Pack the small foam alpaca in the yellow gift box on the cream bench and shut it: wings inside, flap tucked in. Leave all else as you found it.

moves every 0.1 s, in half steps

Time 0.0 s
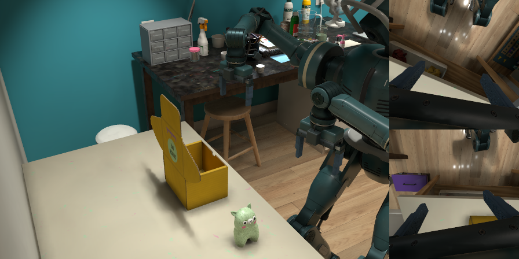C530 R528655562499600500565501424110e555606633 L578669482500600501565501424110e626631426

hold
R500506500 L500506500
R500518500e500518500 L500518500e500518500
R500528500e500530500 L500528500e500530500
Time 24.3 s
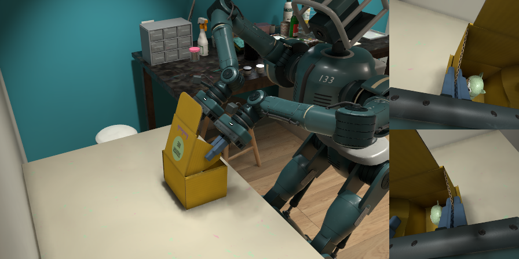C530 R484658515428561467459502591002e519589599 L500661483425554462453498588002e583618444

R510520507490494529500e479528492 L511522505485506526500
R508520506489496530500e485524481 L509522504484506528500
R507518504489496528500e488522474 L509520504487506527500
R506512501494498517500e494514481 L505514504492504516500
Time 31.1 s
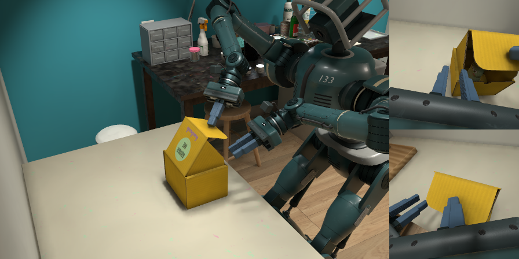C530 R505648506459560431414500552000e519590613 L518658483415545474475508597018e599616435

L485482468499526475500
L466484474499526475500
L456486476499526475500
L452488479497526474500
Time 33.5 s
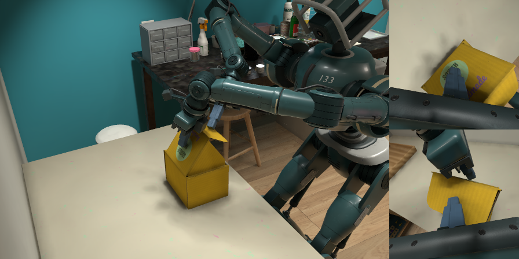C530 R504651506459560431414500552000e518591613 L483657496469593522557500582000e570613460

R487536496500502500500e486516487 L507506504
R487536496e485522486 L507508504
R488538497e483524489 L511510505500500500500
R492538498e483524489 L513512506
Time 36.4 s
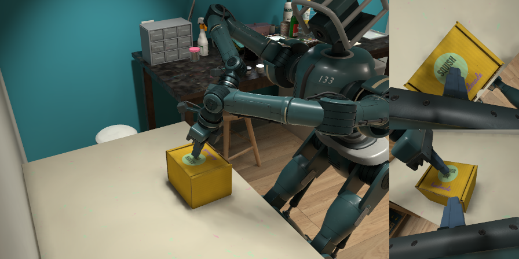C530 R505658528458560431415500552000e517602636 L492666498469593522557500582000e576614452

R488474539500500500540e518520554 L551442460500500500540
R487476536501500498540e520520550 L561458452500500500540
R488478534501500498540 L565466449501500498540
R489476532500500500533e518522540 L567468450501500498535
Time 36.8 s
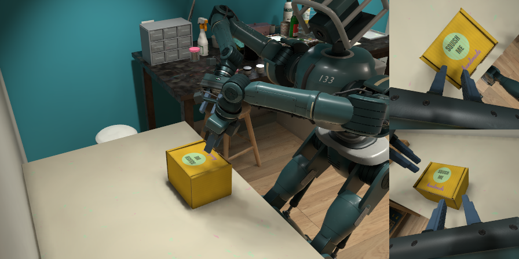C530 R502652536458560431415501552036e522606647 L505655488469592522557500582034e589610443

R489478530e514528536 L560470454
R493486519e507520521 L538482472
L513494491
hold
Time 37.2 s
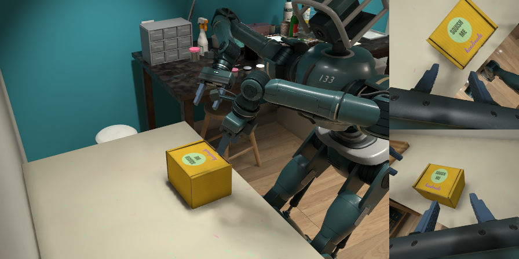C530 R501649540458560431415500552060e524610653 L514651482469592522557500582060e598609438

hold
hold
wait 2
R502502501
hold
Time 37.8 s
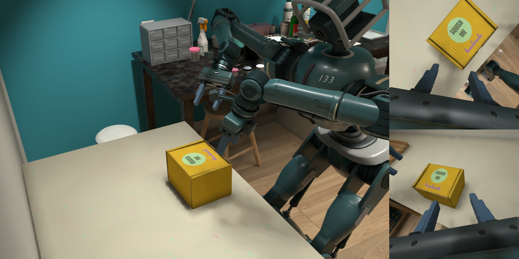C530 R501649540458560431415500552060e524610652 L514651482469593522557500582060e598609438

R499500502
hold
hold
hold
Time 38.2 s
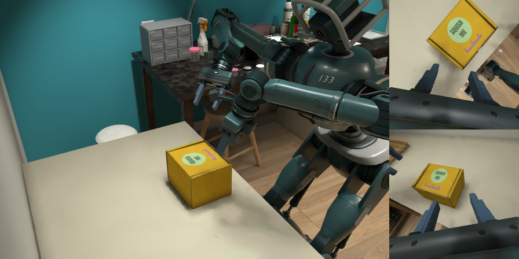C530 R501649541458560432415500552060e524611653 L514651482469593522557500582060e598609438

hold
hold
hold
hold
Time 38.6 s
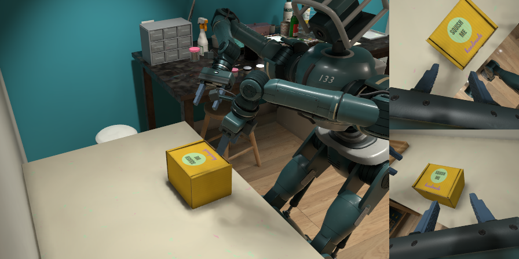C530 R501649541458560431415500552060e524611653 L514651482469593522557500582060e598609438

hold
hold
hold
hold
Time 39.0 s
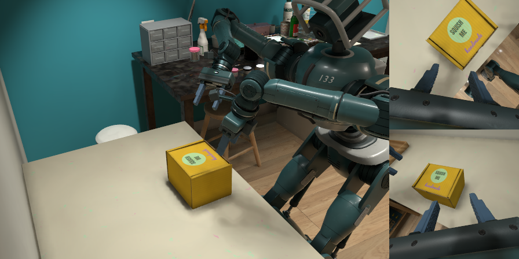C530 R501649541458560431415500552060e524611653 L514651482469593522557500582060e598609438

done
